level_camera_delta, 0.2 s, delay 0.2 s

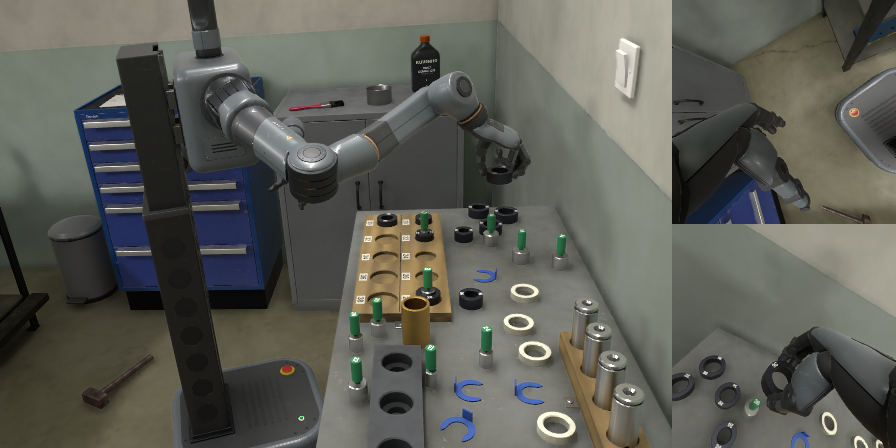R 324 505 1312, 3 98 17, 98 1 -19, 49, tips 17 13 124, 26 78 125, 6 79 125, -13 42 57. L -217 767 1884, -63 78 -7, -75 -62 -24, 96, tips 17 13 122, 29 -106 123, 6 -107 125, -18 -107 121. Base. Camera 1543, -3 42 91, 100 8 0

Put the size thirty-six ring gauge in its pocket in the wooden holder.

R500499499500500500485t502522496i499489499m500489498r500499501 L500500500 B500500462
